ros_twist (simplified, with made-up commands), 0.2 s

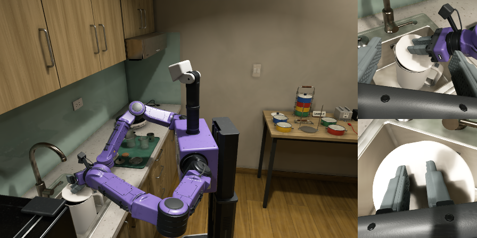R 663 14 906, 78 25 -57, 31 -95 1, 26. L 562 142 1082, 57 -72 -40, -80 -60 -6, 94. Base. Camera 206 1048 1705, -8 -92 -39, -100 9 -2

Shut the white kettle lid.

right_twist: {linear: {x: 0.016, y: 0.006, z: -0.058}, angular: {x: -0.02, y: 0.05, z: -0.04}}
right_gripper: {position: 0.026}
left_twist: {linear: {x: 0.000, y: 0.000, z: 0.000}, angular: {x: 0.00, y: 0.00, z: 0.00}}
left_gripper: {position: 0.094}
cmd_vel: {linear: {x: 0.000, y: 0.000}, angular: {z: 0.00}}
